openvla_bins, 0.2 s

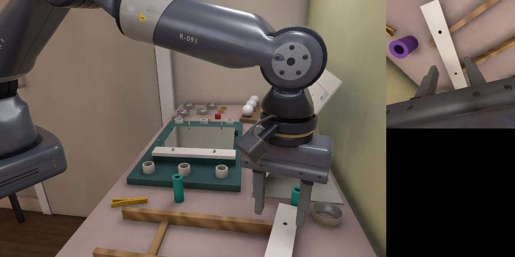R 130 122 392, 5 93 37, -88 -13 45, 49. Base. Camera 375, -5 -93 -37

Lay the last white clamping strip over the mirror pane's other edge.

130 132 124 127 123 125 115 128 128 128
